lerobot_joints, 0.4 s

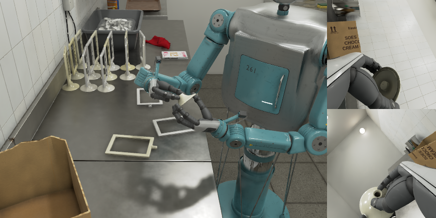R joints 25 14 2 100 97 -69 24, 481 -103 259, -26 97 0, 96 26 13, 11, tips 15 28 124, 15 64 125, 6 45 63. L joints 21 6 -46 91 32 23 98, 474 -75 244, 9 -76 64, -99 -11 2, 80, tips 15 0 125, 21 -96 126, 4 -94 125. Torso joints 338. Camera 1168 500 767, -61 -60 -52, -70 71 1
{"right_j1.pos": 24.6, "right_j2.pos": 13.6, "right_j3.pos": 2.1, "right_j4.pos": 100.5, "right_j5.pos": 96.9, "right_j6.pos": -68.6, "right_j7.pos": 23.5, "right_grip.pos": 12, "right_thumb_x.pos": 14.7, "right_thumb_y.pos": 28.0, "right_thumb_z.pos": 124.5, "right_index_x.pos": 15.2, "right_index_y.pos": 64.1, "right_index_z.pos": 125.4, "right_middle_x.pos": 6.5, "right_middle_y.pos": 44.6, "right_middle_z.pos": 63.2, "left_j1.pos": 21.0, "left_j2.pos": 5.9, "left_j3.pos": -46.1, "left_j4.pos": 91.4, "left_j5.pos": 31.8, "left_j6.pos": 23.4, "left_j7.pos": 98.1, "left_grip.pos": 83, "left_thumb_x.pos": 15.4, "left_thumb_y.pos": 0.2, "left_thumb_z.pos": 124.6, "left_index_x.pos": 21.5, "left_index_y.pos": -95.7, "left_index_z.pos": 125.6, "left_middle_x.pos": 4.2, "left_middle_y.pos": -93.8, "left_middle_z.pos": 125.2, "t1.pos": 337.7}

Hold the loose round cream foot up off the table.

{"right_j1.pos": 24.5, "right_j2.pos": 13.6, "right_j3.pos": 2.1, "right_j4.pos": 100.5, "right_j5.pos": 96.9, "right_j6.pos": -68.6, "right_j7.pos": 23.6, "right_grip.pos": 16, "right_thumb_x.pos": 14.8, "right_thumb_y.pos": 25.9, "right_thumb_z.pos": 124.5, "right_index_x.pos": 14.9, "right_index_y.pos": 67.3, "right_index_z.pos": 125.6, "right_middle_x.pos": 6.5, "right_middle_y.pos": 44.7, "right_middle_z.pos": 63.1, "left_j1.pos": 21.0, "left_j2.pos": 5.9, "left_j3.pos": -46.1, "left_j4.pos": 91.4, "left_j5.pos": 31.8, "left_j6.pos": 23.4, "left_j7.pos": 98.1, "left_grip.pos": 67, "left_thumb_x.pos": 15.6, "left_thumb_y.pos": -13.0, "left_thumb_z.pos": 125.3, "left_index_x.pos": 21.2, "left_index_y.pos": -87.5, "left_index_z.pos": 126.7, "left_middle_x.pos": 4.2, "left_middle_y.pos": -88.9, "left_middle_z.pos": 125.2, "t1.pos": 337.7}
